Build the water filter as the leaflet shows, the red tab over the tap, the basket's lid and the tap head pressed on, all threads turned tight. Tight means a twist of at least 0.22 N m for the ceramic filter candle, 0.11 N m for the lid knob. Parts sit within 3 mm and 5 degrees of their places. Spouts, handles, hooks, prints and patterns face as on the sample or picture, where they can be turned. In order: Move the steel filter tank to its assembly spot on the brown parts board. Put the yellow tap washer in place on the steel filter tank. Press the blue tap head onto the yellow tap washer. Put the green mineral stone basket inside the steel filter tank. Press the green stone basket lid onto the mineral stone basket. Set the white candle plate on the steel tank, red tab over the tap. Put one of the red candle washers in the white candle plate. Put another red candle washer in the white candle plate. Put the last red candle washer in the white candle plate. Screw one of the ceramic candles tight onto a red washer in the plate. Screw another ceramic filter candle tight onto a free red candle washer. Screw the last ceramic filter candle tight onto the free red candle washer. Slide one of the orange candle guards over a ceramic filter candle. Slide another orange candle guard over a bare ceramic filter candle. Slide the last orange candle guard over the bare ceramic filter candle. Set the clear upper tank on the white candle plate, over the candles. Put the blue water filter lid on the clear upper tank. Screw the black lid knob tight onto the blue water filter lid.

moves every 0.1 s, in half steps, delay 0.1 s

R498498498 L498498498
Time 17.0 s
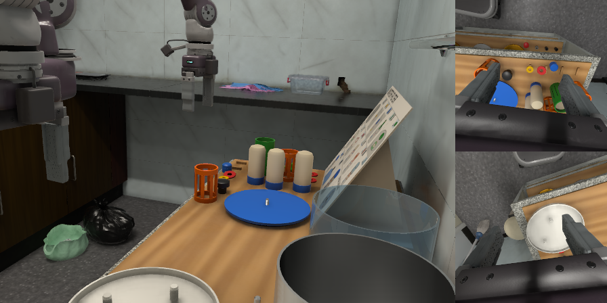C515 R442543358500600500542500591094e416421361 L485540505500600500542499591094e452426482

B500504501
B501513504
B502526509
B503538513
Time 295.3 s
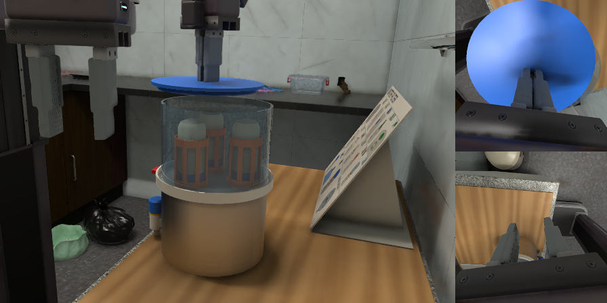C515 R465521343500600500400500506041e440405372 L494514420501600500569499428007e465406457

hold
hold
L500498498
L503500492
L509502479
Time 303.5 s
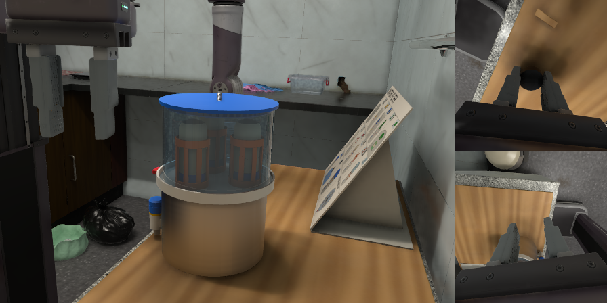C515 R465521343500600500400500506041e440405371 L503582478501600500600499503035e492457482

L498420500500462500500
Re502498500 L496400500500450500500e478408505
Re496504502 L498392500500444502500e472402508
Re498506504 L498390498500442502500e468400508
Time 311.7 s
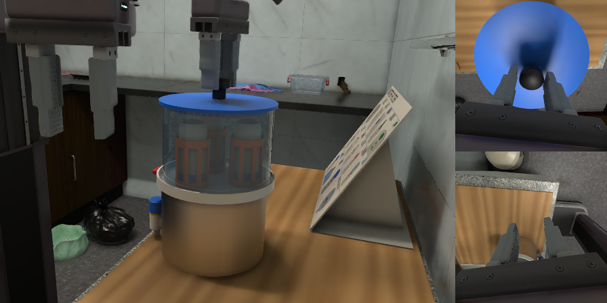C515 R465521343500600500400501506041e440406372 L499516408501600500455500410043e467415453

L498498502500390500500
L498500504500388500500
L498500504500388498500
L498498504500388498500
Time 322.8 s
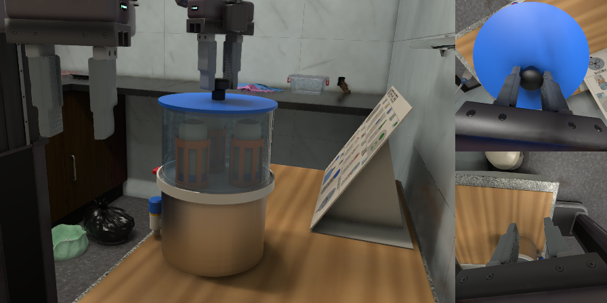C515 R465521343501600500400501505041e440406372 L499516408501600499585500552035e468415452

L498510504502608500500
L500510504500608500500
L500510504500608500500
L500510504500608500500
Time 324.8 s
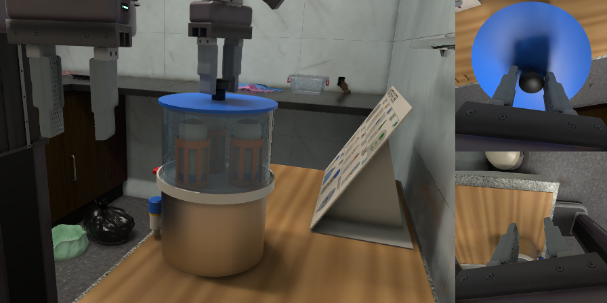C515 R465521343500600500400500505041e440406372 L499517408500600500434500425043e468415452

L498490504500436500500
L500496502500410500500
L500500502500396500500
L498500502500394498500
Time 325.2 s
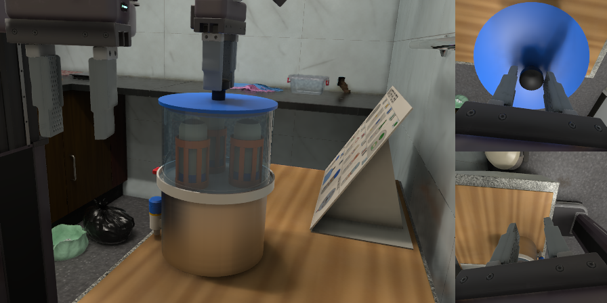C515 R465521343500600500400501506041e440406372 L499516408500600500463500407043e468414452

L498498504500394498500
L498498504500394500500
L498498502500394500500
L498498502500396500500
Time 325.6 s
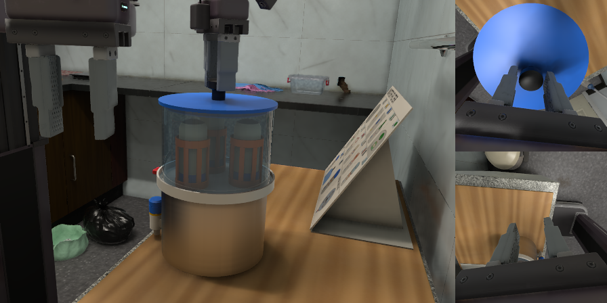C515 R465521343500600500400501506041e440406372 L499516408501600500548499413043e468414452

L498498502500396500500
L498500504500394500500
L498500504500394500500
L498498504500394500500
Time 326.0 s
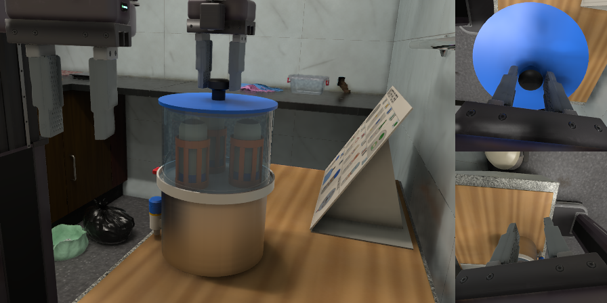C515 R465521343500600500400500506041e440406372 L499516408501600500596499472043e468414452

L498498502500394500500
L498498502498394500500
L498498502498394500500
L498498504500396500500
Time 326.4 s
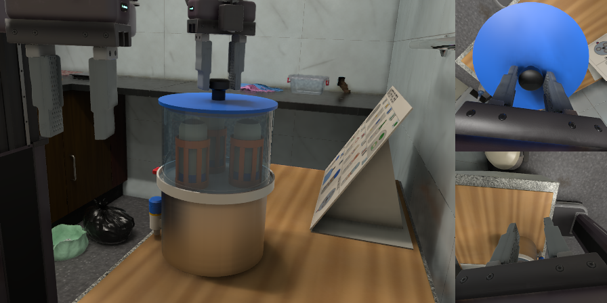C515 R465521343500600500400500506041e440406372 L499516408500600500587500549043e468414452

L498498504500396500500
L498498502500394500500
L498498502500394500500
L498498502500394500500
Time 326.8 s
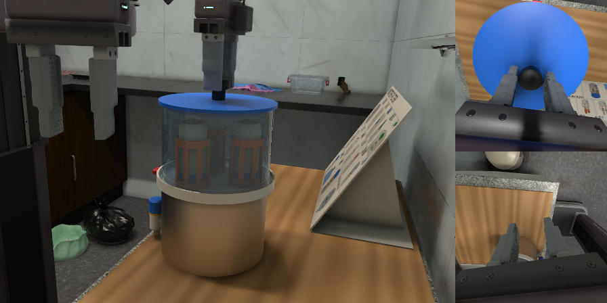C515 R465521343500600500400500506041e440406372 L499516408500600500528500596043e468414452

L498498502500394500500
L498498502500394500500
L500498502500396498500
L500498504500396498500
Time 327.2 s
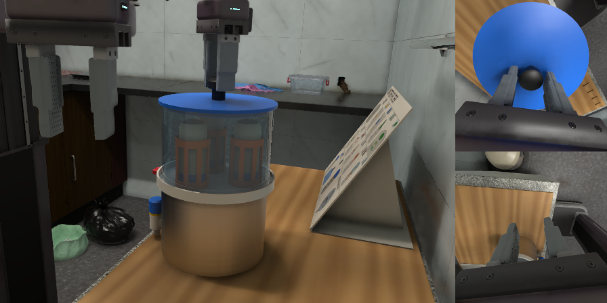C515 R465521343500600500400500506041e440406372 L499516408500600500451500587043e468414452

L498498504500394500500
L498498502498394500500
L498498502498394498500
L498498504500398500500
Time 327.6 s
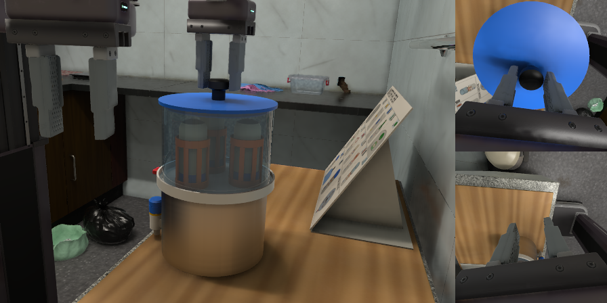C515 R465521343500600500400501506041e440406372 L499516408500600500404500528043e468414452

L498498504500416500500
L498498502500440500500
L498498502500468500500
hold
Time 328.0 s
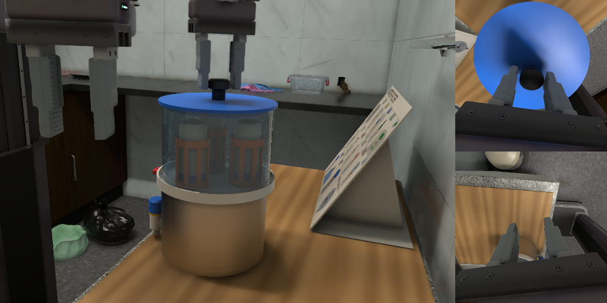C515 R465521343500600500400500506041e440406372 L499516408500600500406500466043e468414452

hold
L498498502500500500488
hold
hold
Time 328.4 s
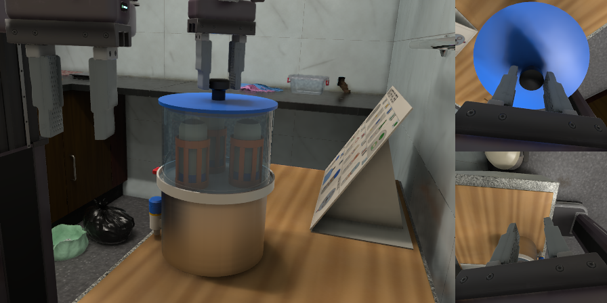C515 R465521343500600500400500506041e440406372 L499516408500600500408500462043e468414452

hold
L498498502500500500495
Le491518513
hold
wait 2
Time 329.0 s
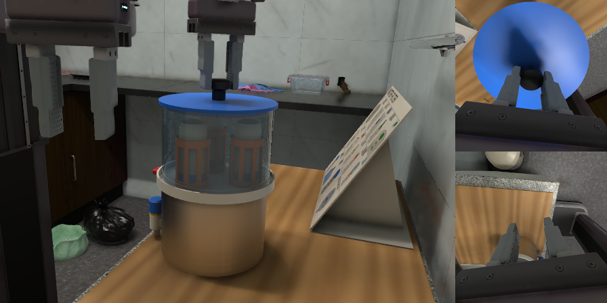C515 R465521343500600500400500505041e440406372 L499516408500600500408500462035e468415452

L498506504500516500500
L498510504500536500500
L498512504500564500500
L498512504500590500500
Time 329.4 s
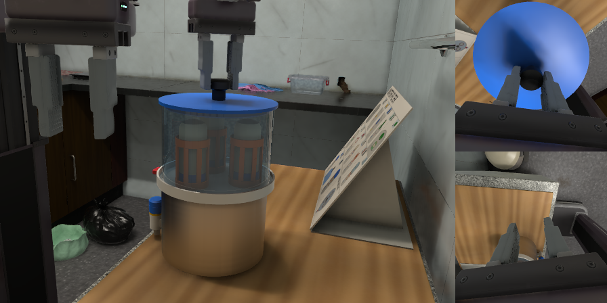C515 R465521343501600500400501506041e440406372 L499516408500600500405500469035e468415452

L498512504500602500500
L498512504500604500500
L498512504500604500500
L498512504500604500500
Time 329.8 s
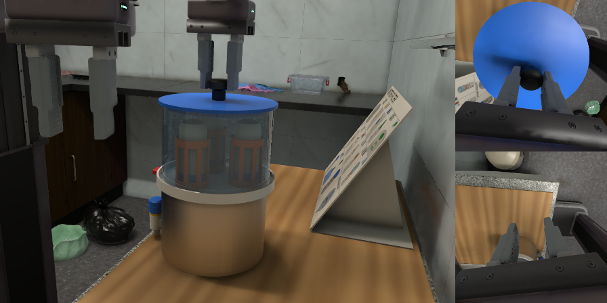C515 R465521343501600500400501506041e440406371 L499516408501600500409501542035e468415452

L498512504500604500500
L498512504500604500500
L498512504500604500500
L498512504500604500500
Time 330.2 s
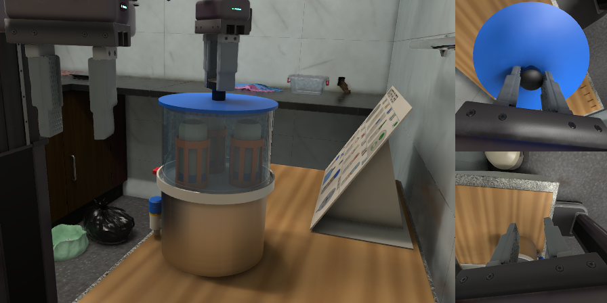C515 R465521343501600500400501505041e440406371 L499516408501600500455501589035e468415452

L498512504500604500500
L498512504500604500500
L498512504500604500500
L498512504502604500500
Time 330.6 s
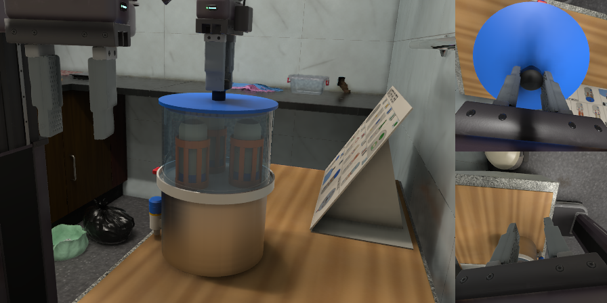C515 R465521343501600500400501506041e440406371 L499516408501600499538500593035e468415452

L498512504502604500500
L498512504500604500500
L498510504500604500500
L498510504502604500500
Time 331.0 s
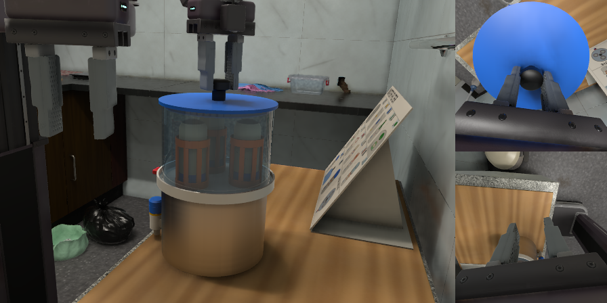C515 R465521343501600500400501505041e440406371 L499516408501600499591500541035e468415452

L498510504502604500500
L498510506500604500500
L498510506500604500500
L498510504500602500500
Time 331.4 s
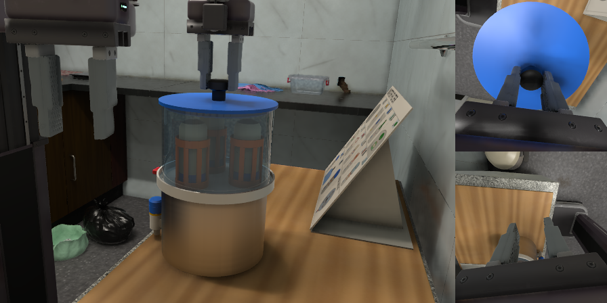C515 R465521343501600500400501506041e440406371 L499516408501600499594499466035e468415452

L498510504500584500500
L498510504500562500500
L498510506500534500500
L498510506502514500500
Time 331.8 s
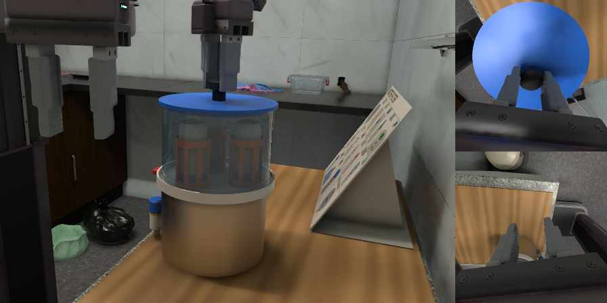C515 R465521343501600500400501506041e440406372 L499516408501600499558499419035e468415452

hold
hold
L498504504
L498500504500500500500
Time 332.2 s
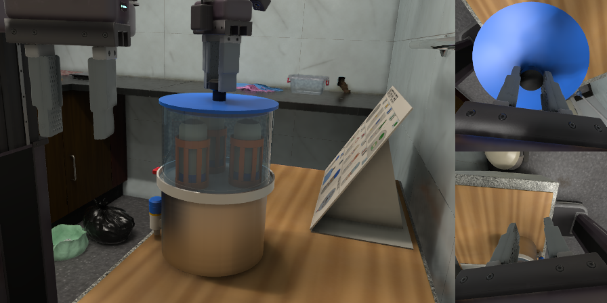C515 R465521343501600500400501506041e440406372 L499516408501600500554499416035e468415452

hold
L496498506
L495498508
L495498508
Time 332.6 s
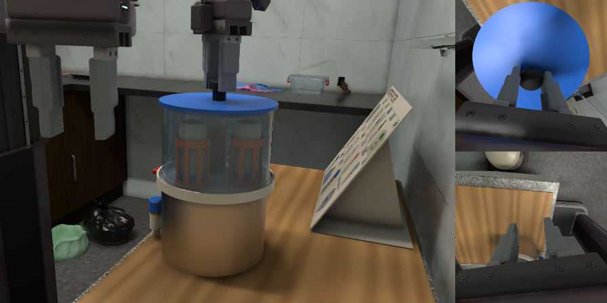C515 R465521343500600500400500505041e440406372 L499516408501600500554499416035e468414452

hold
hold
hold
L498498504500500500513
hold
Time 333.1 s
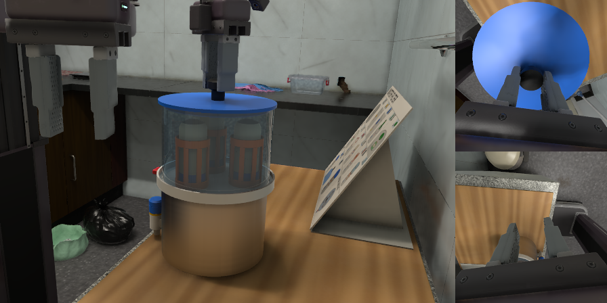C515 R465521343500600500400500506041e440406372 L498516409501600500554499416035e467414452

hold
hold
L498500502
hold
hold
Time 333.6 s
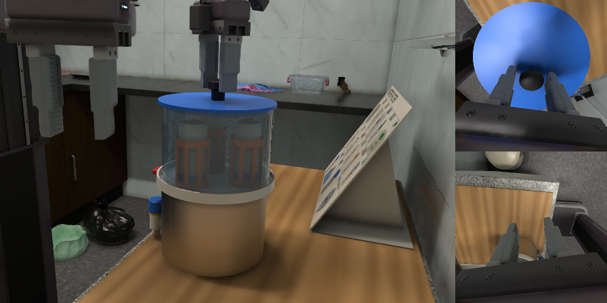C515 R465521343500600500400501506041e440406372 L498516409501600500554499416048e467414452

hold
L498498502500500500483
hold
hold
L498498504
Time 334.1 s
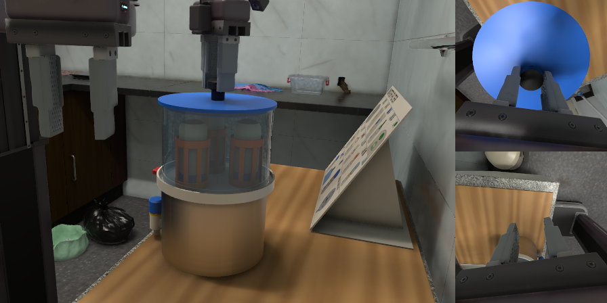C515 R465521343500600500400500506041e440406372 L498516409501600500554500416035e467414452

hold
L498498504500500500495
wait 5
L498498504
hold
hold
L496498506
L494498506
L494498506
L494498506
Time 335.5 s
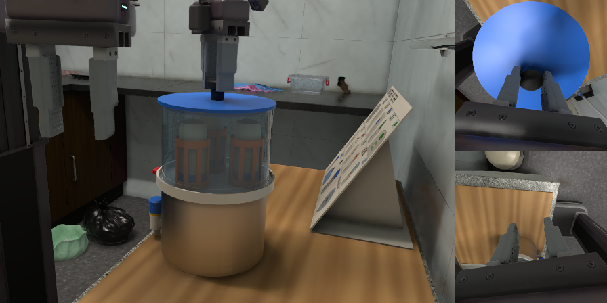C515 R465521343500600500400500506041e440406372 L498516409501600500554499416035e467414453

L494498506
hold
hold
L494500506
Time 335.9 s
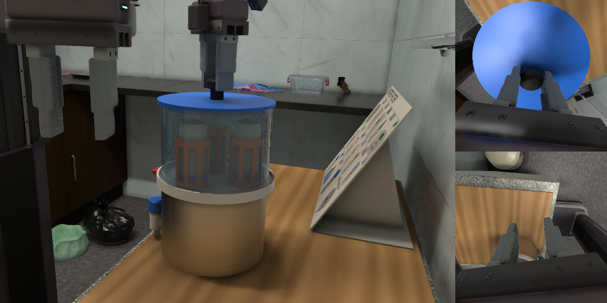C515 R465521343500600500400500506041e440406372 L498516409501600499554499416035e467413453

L492500507
L493500509
L493500509
hold
hold
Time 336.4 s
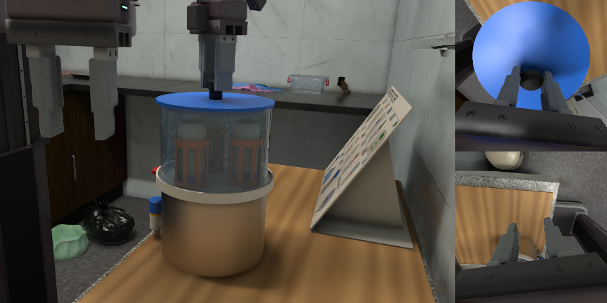C515 R465522343500600500400500506041e440406372 L497516410501600499554499416035e467413453

L496500504
L500500502
L500500502
L502498502
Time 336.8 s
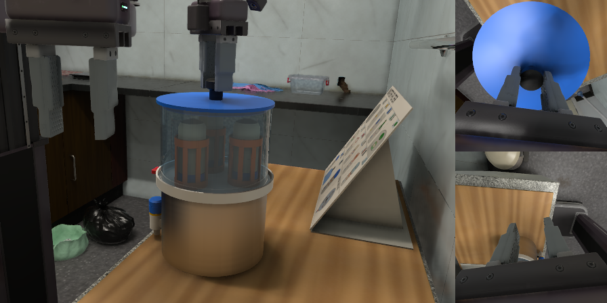C515 R465521343500600500400500506041e440406372 L498516410501600500554500416035e467413453

hold
hold
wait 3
L498498500
hold
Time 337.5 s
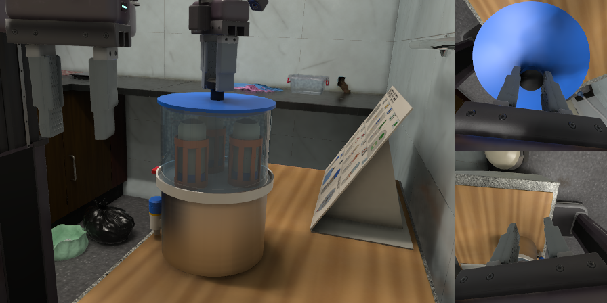C515 R465521343500600500400500505041e440406372 L498516410501600500554500416035e467414453

hold
hold
L500498502500500500515
hold
hold
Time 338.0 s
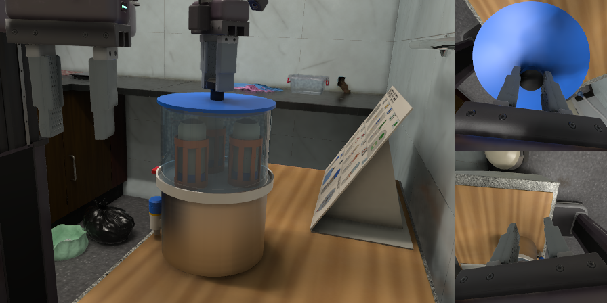C515 R465521343500600500400500505041e440406372 L498516409501600500554500416035e467414452

L498498504
hold
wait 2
L498486502
L498470504498500500506
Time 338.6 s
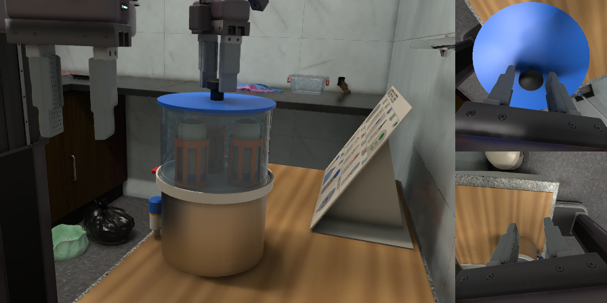C515 R465521343500600500400500506041e440406372 L498516409500600500554500416050e467414452

L497448508
L495432520500500500509
L495432548
L493446579502500500506
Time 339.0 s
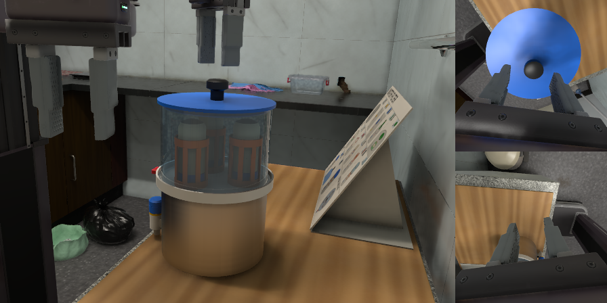C515 R465522343500600500400500505041e440406372 L498505412501600499554499416064e465407456

L492470599
L491492609500500500505
L491506609
L491514607502500502504
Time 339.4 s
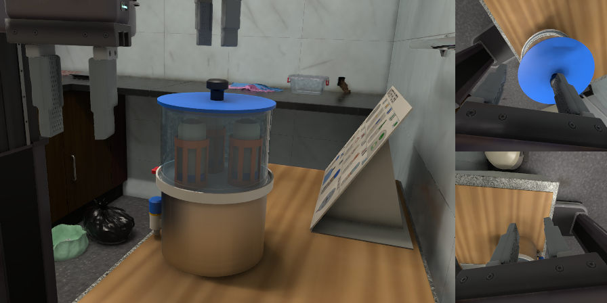C515 R465521343500600500400500505041e440406372 L497500429501600499554498416075e462396469

L492516599
L492516589502500500500
L492512565
L495506540
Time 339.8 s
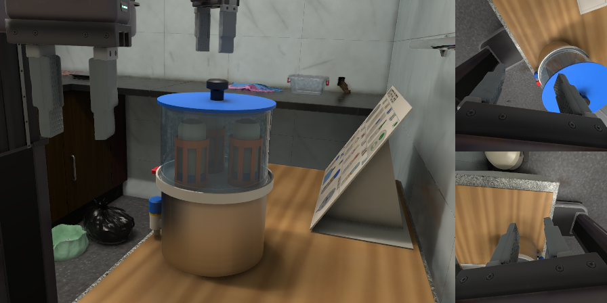C515 R465521343500600500400500506041e440406371 L495503451501600499554499416079e461392479

L497502520
hold
L500500504
hold
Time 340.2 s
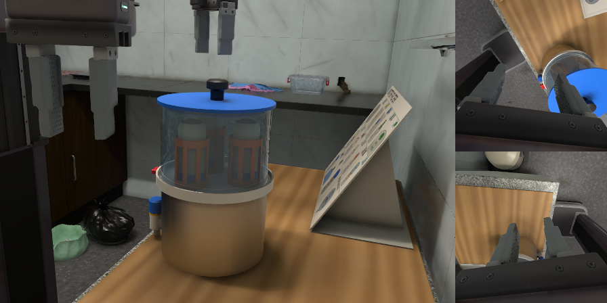C515 R465521343500600500400500506041e440406371 L495504455501600500554499416079e461392481

hold
hold
hold
hold
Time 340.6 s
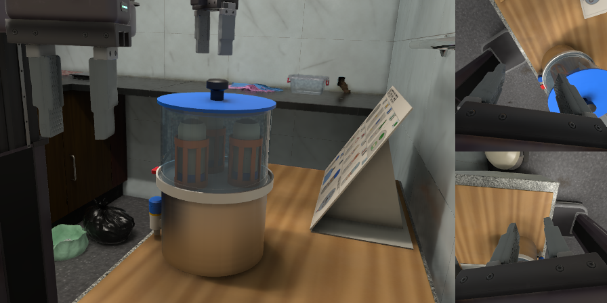C515 R465521343500600500400500505041e440406372 L495504455501600500554500416079e461392481

hold
hold
hold
hold
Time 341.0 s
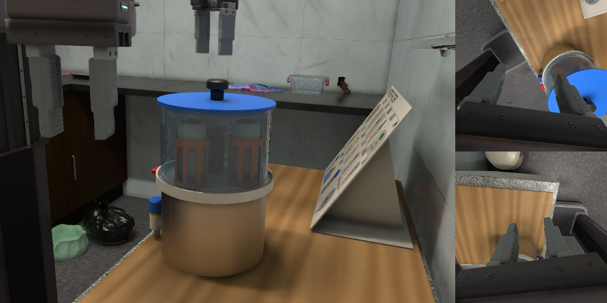C515 R465521343500600500400500506041e440406372 L495504455501600500554500416079e461392481

done
